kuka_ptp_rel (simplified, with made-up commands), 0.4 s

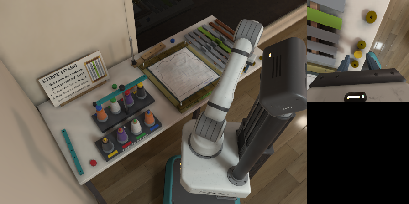R joints 113 42 96 0 42 4, -162 -528 837, 0 0 -100, -90 45 0, 50. Torso joints 469. Base. Camera 213 562 1998, 9 -57 -82, -99 -10 -4

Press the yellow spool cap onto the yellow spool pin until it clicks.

PTP_REL {A1 0.07, A2 2.02, A3 -0.36, A4 0.00, A5 -1.67, A6 -0.07}
